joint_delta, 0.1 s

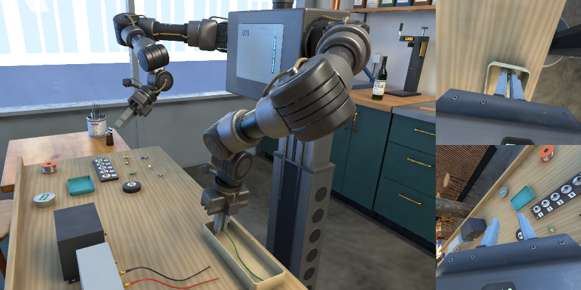R joints 96 39 -118 139 -68 -63 36, 502 -239 202, 75 10 -66, -30 -83 -46, 40. L joints 81 36 -121 121 -49 -22 -107, 372 195 24, 0 -20 -98, -100 5 -1, 7. Torso joints 845. Base. Camera 758 802 512, -49 -80 -34, -86 52 2

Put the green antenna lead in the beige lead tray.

R500500500500500500501500 L493500499493505497491493 B500500500
